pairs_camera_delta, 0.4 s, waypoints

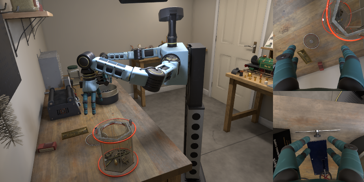R -258 -89 1738, 10 92 38, 44 30 -85, 44, tips 19 -29 131, 19 31 131, -19 31 131, -19 -31 131. L -205 68 930, 6 92 38, -7 38 -92, 112, tips 19 66 131, 19 -66 131, -19 -66 131, -19 67 131. Base. Camera 642, -6 -92 -38

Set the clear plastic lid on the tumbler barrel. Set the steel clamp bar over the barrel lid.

R: position x=-17 y=+11 z=-2 rotation rx=+0.5 ry=+0.0 rz=+0.8 grip=-2 thumb thumb_x=+0 thumb_y=+0 thumb_z=+0 index index_x=+0 index_y=-1 index_z=+0 middle middle_x=+0 middle_y=-1 middle_z=+0 ring ring_x=+0 ring_y=+1 ring_z=+0 | L: position x=-18 y=+127 z=+111 rotation rx=+0.4 ry=+0.0 rz=+0.3 index index_x=+0 index_y=+0 index_z=+0 middle middle_x=+0 middle_y=+0 middle_z=+0 ring ring_x=+0 ring_y=+0 ring_z=+0 | base forward=+0 left=+0 turn_left=+0.0
